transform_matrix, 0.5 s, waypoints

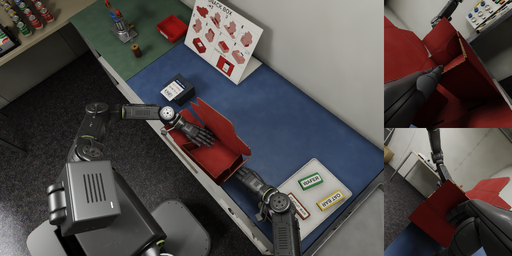R 450 -143 972, 1 39 -92, 1 92 39, 61, tips 13 2 105, 18 76 105, 3 75 106, -10 77 103, -23 78 91. L 456 139 867, 8 -41 -91, -29 86 -41, 22, tips 40 -89 62, 22 -121 81, 4 -127 89, -15 -121 82, -34 -102 72. Base. Camera 234 -277 1979, 20 40 -90, 75 -65 -12
right matrix: -1.000 0.009 0.006 0.450 0.011 0.920 0.391 -0.143 -0.002 0.391 -0.920 0.972; gripper: 0.061; thumb: 0.013 0.002 0.105; index: 0.018 0.076 0.105; middle: 0.003 0.075 0.106; ring: -0.010 0.077 0.103; little: -0.023 0.078 0.091
left matrix: -0.952 -0.295 0.081 0.456 -0.301 0.862 -0.407 0.139 0.050 -0.412 -0.910 0.867; gripper: 0.022; thumb: 0.040 -0.089 0.062; index: 0.022 -0.121 0.081; middle: 0.004 -0.127 0.089; ring: -0.015 -0.121 0.082; little: -0.034 -0.102 0.072
base: 0.000 0.000 0.000

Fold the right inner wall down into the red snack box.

right matrix: -1.000 -0.005 0.000 0.448 -0.005 0.921 0.390 -0.072 -0.002 0.390 -0.921 0.957; gripper: 0.062; thumb: 0.012 0.002 0.104; index: 0.018 0.076 0.106; middle: 0.003 0.078 0.105; ring: -0.010 0.076 0.103
left matrix: -0.954 -0.291 0.075 0.455 -0.296 0.866 -0.402 0.139 0.052 -0.405 -0.913 0.858; thumb: 0.042 -0.088 0.064; index: 0.023 -0.120 0.082; middle: 0.004 -0.127 0.088; little: -0.033 -0.102 0.072
